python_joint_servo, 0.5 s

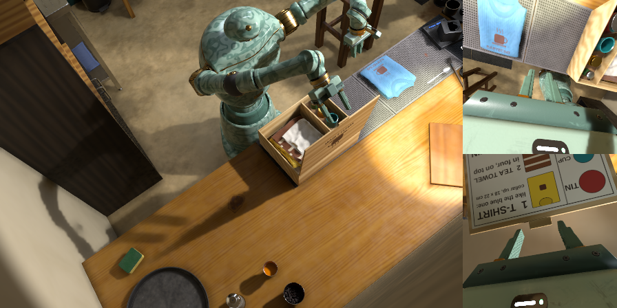R joints 144 0 -98 49 -120 95 -157, 680 -14 454, 74 -1 -67, 2 100 1, 69. L joints 153 66 -111 111 -113 126 0, 447 341 279, 13 0 -99, 0 -100 0, 22. Torso joints 218. Base. Camera 1125 -614 1650, -43 16 -89, 61 78 -15
right.servo_j([2.505, -0.006, -1.714, 0.861, -2.088, 1.650, -2.734])
right.gripper.move(0.069)
left.servo_j([2.678, 1.157, -1.941, 1.944, -1.966, 2.199, -0.008])
left.gripper.move(0.022)
torso.move(0.218)
base.move(0.000, 0.000, 0.000)

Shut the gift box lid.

right.servo_j([2.481, -0.020, -1.718, 0.829, -2.090, 1.627, -2.739])
right.gripper.move(0.066)
